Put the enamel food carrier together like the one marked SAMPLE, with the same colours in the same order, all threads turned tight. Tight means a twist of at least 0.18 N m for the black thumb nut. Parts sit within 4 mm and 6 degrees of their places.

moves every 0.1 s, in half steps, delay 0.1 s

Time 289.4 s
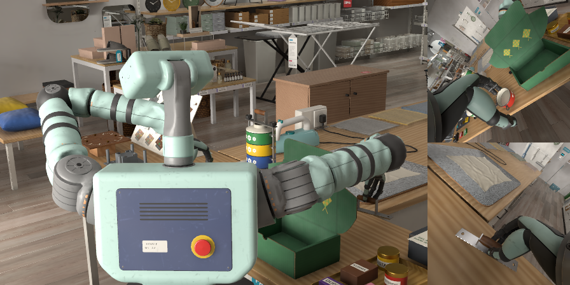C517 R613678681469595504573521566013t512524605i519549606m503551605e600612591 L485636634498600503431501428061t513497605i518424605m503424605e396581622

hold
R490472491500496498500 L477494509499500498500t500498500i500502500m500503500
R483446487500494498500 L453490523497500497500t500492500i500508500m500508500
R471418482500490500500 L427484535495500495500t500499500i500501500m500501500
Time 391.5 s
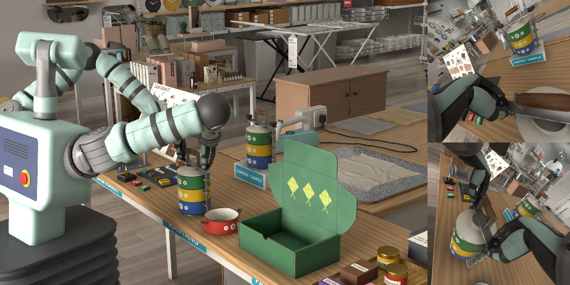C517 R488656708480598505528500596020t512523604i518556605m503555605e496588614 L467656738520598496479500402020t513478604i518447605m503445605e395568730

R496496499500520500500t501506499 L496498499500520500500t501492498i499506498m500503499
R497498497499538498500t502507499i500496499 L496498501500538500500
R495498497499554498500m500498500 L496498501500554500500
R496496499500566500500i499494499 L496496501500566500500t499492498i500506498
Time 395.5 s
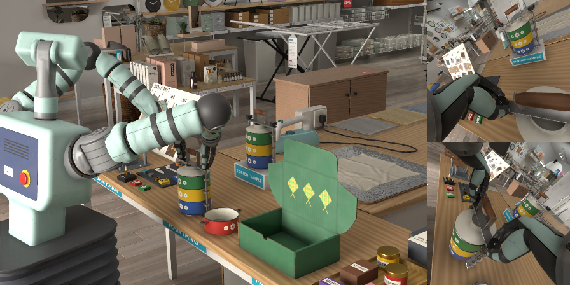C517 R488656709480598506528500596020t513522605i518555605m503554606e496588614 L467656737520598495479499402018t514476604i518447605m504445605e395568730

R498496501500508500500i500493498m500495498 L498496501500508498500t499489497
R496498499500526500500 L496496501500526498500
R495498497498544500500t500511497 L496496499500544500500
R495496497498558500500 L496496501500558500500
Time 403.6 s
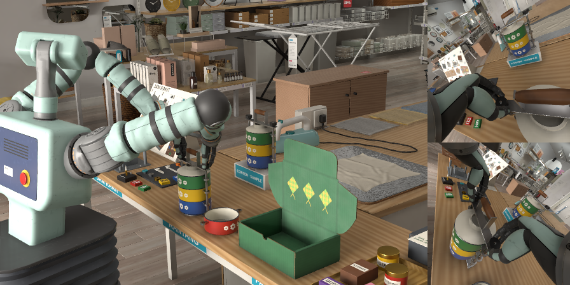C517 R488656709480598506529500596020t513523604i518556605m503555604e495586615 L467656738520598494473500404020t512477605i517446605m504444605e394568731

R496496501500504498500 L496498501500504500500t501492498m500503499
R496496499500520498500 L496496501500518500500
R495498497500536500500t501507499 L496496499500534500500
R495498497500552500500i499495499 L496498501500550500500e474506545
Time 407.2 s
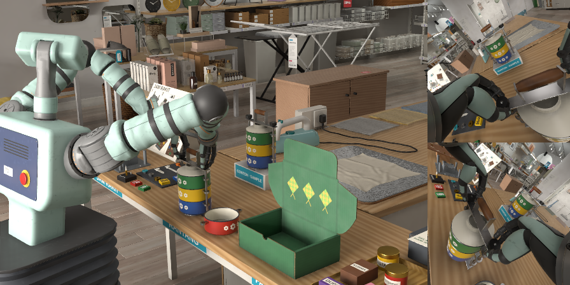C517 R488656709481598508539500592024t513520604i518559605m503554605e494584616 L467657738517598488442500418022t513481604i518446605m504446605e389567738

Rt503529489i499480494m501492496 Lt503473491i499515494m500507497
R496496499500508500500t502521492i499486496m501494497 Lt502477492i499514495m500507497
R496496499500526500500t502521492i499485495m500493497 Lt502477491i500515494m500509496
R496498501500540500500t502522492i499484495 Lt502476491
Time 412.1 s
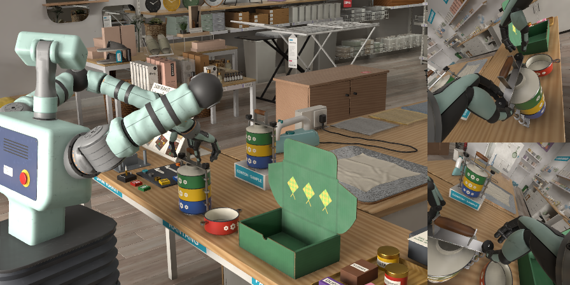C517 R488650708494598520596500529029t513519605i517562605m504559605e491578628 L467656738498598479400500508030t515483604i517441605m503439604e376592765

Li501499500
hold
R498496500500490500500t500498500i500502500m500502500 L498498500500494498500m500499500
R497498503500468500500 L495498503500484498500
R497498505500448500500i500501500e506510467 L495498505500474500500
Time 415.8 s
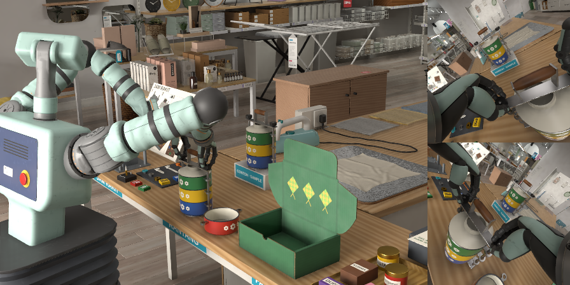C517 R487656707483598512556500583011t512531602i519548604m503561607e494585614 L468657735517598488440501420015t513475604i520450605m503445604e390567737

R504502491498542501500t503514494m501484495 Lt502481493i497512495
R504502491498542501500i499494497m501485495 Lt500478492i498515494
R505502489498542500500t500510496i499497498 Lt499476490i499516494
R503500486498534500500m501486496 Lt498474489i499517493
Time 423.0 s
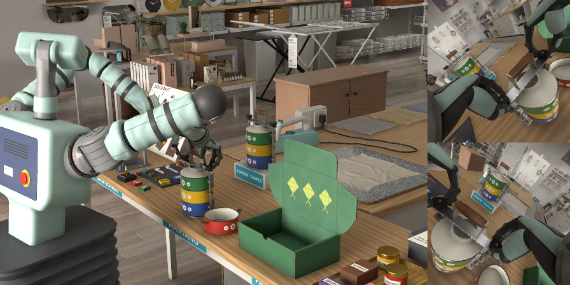C517 R490656705487598517580500560016t511525604i518552605m505556606e494583617 L469656734508598480407500464016t514474604i520444605m503447605e384571748

hold
R501498496t506516495i499492497m500492497 Lt499484494i500514495m500505498
Rt502506499i500497499m500497499 Lt500494499i500505499m500502500
Rt500499500i500501500m500501500 Lt500501500i499500500m500499500
R501498496498502500500t500499500i500502500 Lt500501500i499499500m500499500
Rt500499500i499502500m500502500 Lt499501500i499498500m500498500
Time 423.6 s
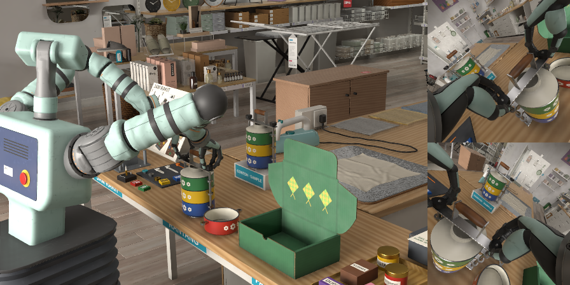C517 R490656705487598517580500559018t511524604i519553605m504557606e494583617 L469656734508598480407500464019t515476604i518443605m503446605e384571748

Rt500498500i500502500m500503500 Lt499502500i500498500m500498500
Rt500495500i500505500m500505500 Lt499506500i500496500m500495500
Rt501494500i499506500m500503500 Li500496500m500495500
Rt502496500 Lt499504500i500498500
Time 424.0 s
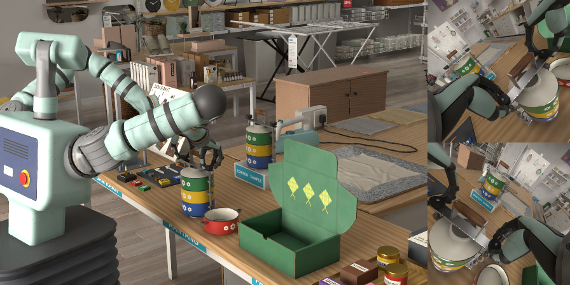C517 R491656705487598517581500559025t511521604i519557605m504560606e494583617 L469656735507598480407500464024t514478604i518440606m503443605e384571748

Ri499502500 Li500501500m500498500
Rt501500500
Lt499501500m500499500
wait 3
L496498499
L496498501
R496498501
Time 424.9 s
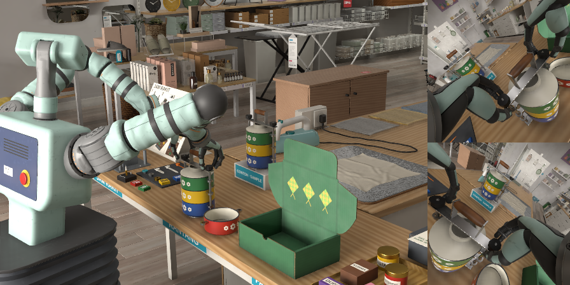C517 R491656705487598517581500559031t512517604i518561605m504561606e494583617 L469656735507598480407500464031t513483604i518439606m503439605e384571748

hold
R496496499 L496498499
hold
R498496500500498500500
R498496500500480500500 L499498498
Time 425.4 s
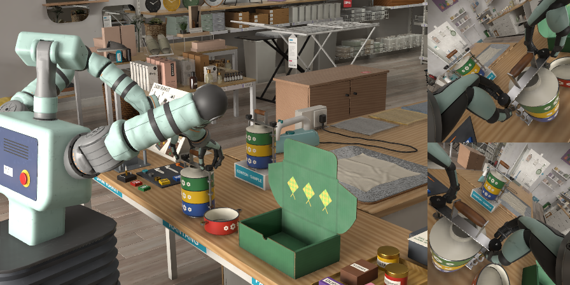C517 R491656705487598517581500559031t512517604i518561605m504561606e494583617 L469657735507598480407500464031t513483604i518439606m503439605e384571748

R498496500500460500500 L501498496
R498496500500444500500
R498496500500436500500t500502500i500498500m500498499e498498485 L501496496502500499500t500498500i500502500m500502500
R498496500500442500500t501506499i500497500m500497499 Lt500494500i500505499
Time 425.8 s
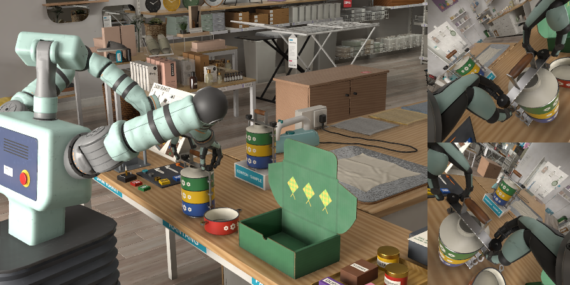C517 R490656705483598512562501579031t512517604i518561605m504561606e494585613 L469657734507598480407500464031t513483604i518439606m503439605e384572748

R500494502502452499500t500502500i500499500 Lt500499500i500503500
R497496503502472500500t500504500i500496500m500495500 L496498501t500497500i500505500m500505500
Ri500496500 Lt500497500i500504500
Rm500496500 Li500505500m500505500
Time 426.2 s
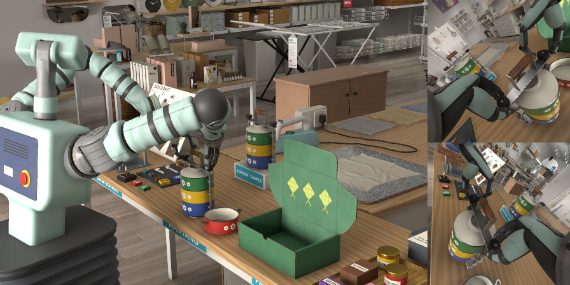C517 R491656705480598507531500595025t513521604i518559605m504558605e494585612 L470657734508598481407500464025t513480604i518443605m503441605e385571747

Rt500498500i500496500m500496500 Lt500501500i500501500m500502500
Rt500504499m500499499 Lt501488497i500509497m500503499
Rt501516496i500491497m500495498 Lt502476491i499517493m500507497
Rt503527490i499485494m500492496 Lt503468486i499522491m501510496
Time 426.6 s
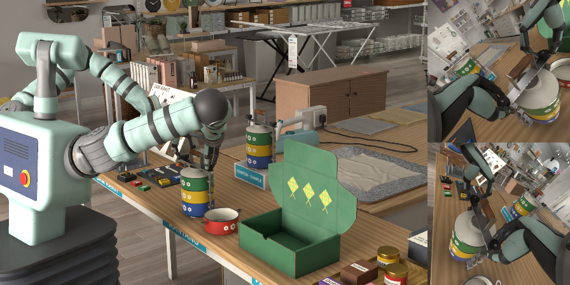C517 R491656705480598506531500595021t513521604i518555605m504555605e494585612 L470657734508598481407500464020t513478604i518445605m503446605e385571747

Rt504530488i499483493m500490496 Lm501508496
R494496500t503523492i499486495m500492497 L493496502t504469486i499523490m501509496
R489496503500502498500 L491496504500502500500
R486496505 L488496505
R484496504500502500500 L486498507500502500500t503471487i503522491m500508497
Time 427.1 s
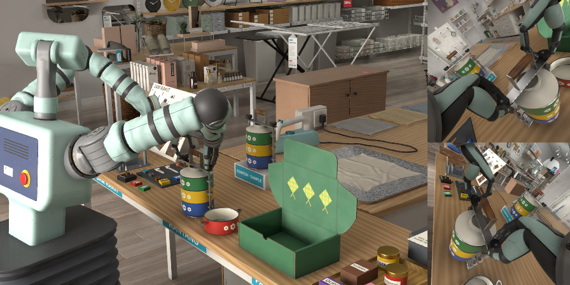C517 R490656705480598507531500595018t512524604i517554605m503554604e494585612 L469657735507598481407500464017t513476604i514446605m504447604e384571748

R484496504500502500500 L486498507500504500500t503472488i504521492
R486496505500506500500 L488496507t502473489i504520492m501507497
R491498502500518500500 Lt502474490i503520493m501506498
R494498499498528500500 Lt501478492i501517494m500504498
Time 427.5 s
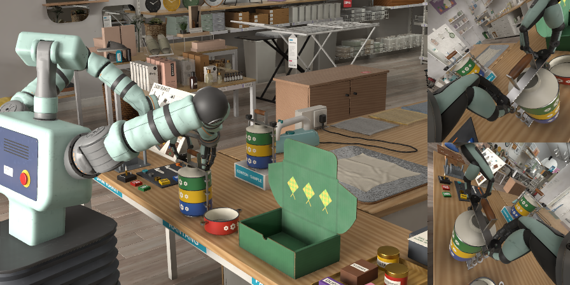C517 R488656706480598507534500594018t512524604i517554605m503554605e494584613 L468657736507598481406500466017t514476604i516445605m503448604e382572749

R497498497500534500500t504524491i500485494m501492497 Lt501477492
R499498498500536500500t505527489i500483493m501490496 Lt500479493i498517494m500504499
R500498498500536500500t507530487i499481492m500489496 Lt500480493i498516494m501503499
R500498498500536498500t509531486i499480492m500488495 Lt499481493m501502499
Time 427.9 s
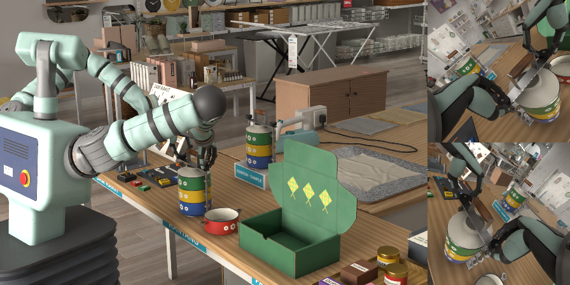C517 R488656706482598511555500583017t509524604i518553605m504555605e494583614 L467657737507598481406500466017t514476604i519445606m503449604e382571749

R499498496500536498500e499492520 Lt499482494i499515495m500502499
R499498496500536500500i498482492 Lt499483494i499517494
R499498498500536500500t512527488i494484493 Lt499481493i499518494m500503499
R499498498500534500500t513525490i494485494m500489496
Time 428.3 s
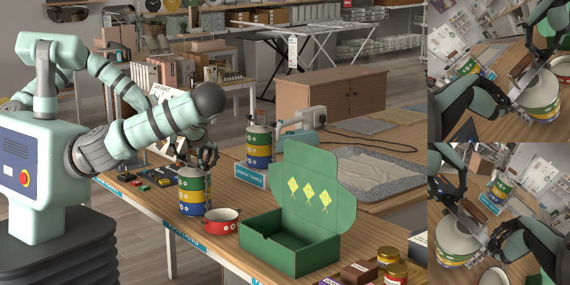C517 R488656706486598516576500565015t507526603i523551604m504555605e493582618 L468656736507598481406500466017t514476604i518444606m503448604e382571749

R499498496500522500500t515524491i497486494 Lt499480492i498519493m501504499
Rt515523491m500490496 Lt499479492
Rt513522492i497487495
Rt507520493i497489496 L494498499
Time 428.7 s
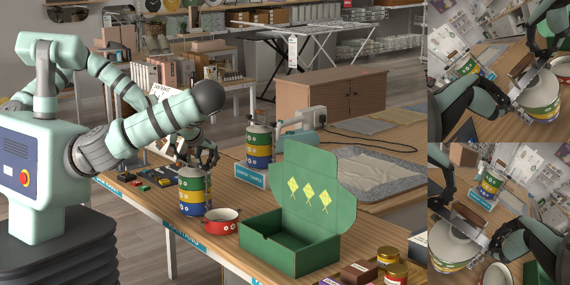C517 R488656706489598518585500553016t513525604i520551604m503555605e493581621 L468656736507598481406500466017t514475604i517444606m504448604e383571749

Rm500491497
hold
Rt505516495i499491497m500493498 Lt499485495i500515495m500503499
Rt502505499i500497499m500498499 Lt500495499i500505499m500501500
Rt500499500i500501500m501500500 Lt500501500i500499500m500499500
Rt500499500m500501500 Lt500501500i500499500
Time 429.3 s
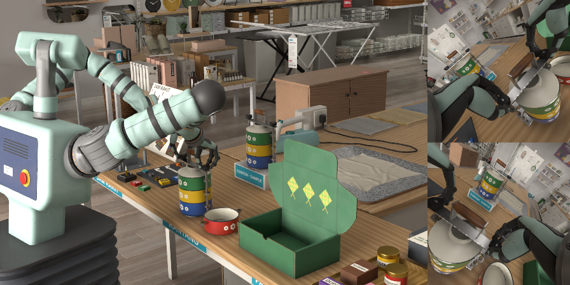C517 R488656706489598518585500553017t514524604i519552605m503556605e493581621 L468656736507598481406500466018t514476604i517443606m504447605e383571749

Rt500498500i500502500m500502500 Lt499502500i500498500m500498500
Rt500498500i500502500m500502500 Lt499502500i499498500m500497500
Rt500495500i500505500m500505500 Lt499505500i499496499m500494500
Ri499506500 Li500497499m500494500
Ri498506500m500502500 Lt499504500i501499499
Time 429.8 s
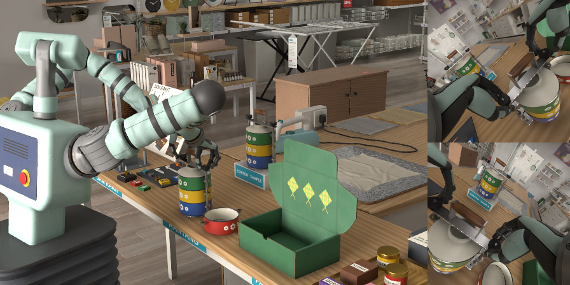C517 R488656706489598518585500552024t513521604i519556605m503559605e493581621 L467657736507598481406500466024t514478604i516440606m504444605e382571749

R498496500t499498500i499503500 Li501500500
hold
hold
R496472499 L496472499
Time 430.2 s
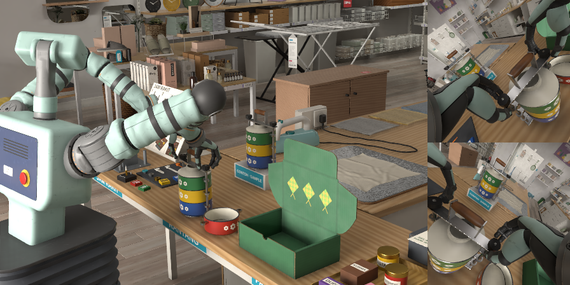C517 R488656706489598518585500552031t513517604i518561605m503561605e493581621 L467657736507598481406500466031t513482604i517438605m504439605e382571749

R499448498t500497500i500503500m500503500 L494448499t500504500i500497500m500496500
R502434484t500492500i500508500m500509500 L481434503t500509500i500492500m500491500
R508430467t500491500i500509500m500510500 L464430511t500509500i500491500m500491500
R518436445m500507500 L441438520
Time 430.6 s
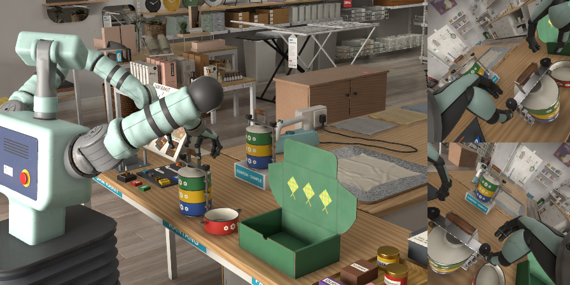C517 R489645703489598518585500552040t513513604i518566605m503566605e491578616 L465645737507598481406500466041t513487604i517434605m504434605e377567750

R527450426 L423452526
R525464436 L432466524
R517476457 L452476517e451494512
R510488478 L475488510
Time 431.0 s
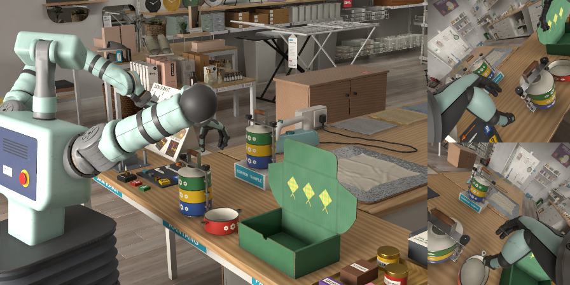C517 R494635690489598518585500552050t513508604i518571605m503570605e488579597 L451636742508598481406501466049t513491604i517429605m504430605e360563755

hold
hold
hold
hold
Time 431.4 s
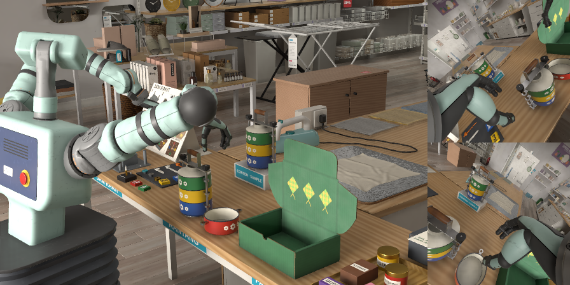C517 R496635688489598518585500552050t513508604i518571605m503570605e487580594 L450635743507598481406500466050t513492604i517429605m504430605e357562756

hold
hold
hold
hold
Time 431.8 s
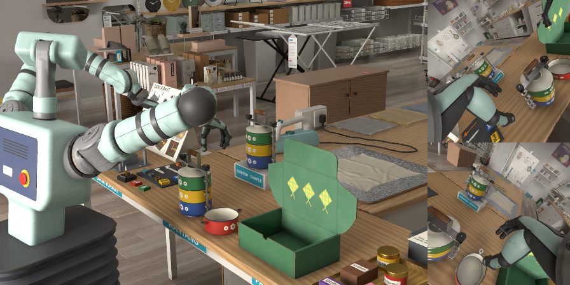C517 R495635688489598518585500552050t513508604i518571605m503570605e487580594 L449635743507598481406500466050t513492604i517429605m504430605e357562755

hold
hold
hold
hold
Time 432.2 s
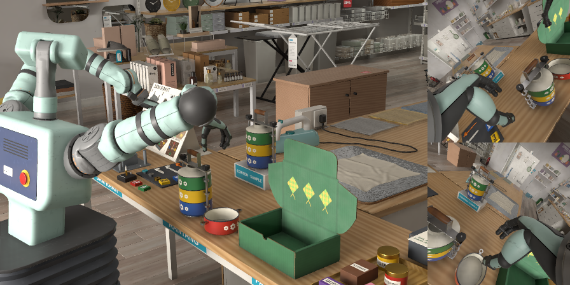C517 R496635688489598518585500552050t513508604i518571605m503570605e487580594 L449635743507598481406500466050t513492604i517429605m504430605e357562755

hold
hold
hold
hold
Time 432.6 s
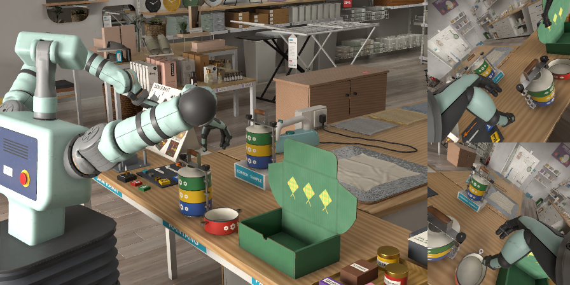C517 R495635688489598518585500552050t513508604i518571605m503570605e487580594 L449635743507598481406500466050t513492604i517429605m504430605e357562755

done
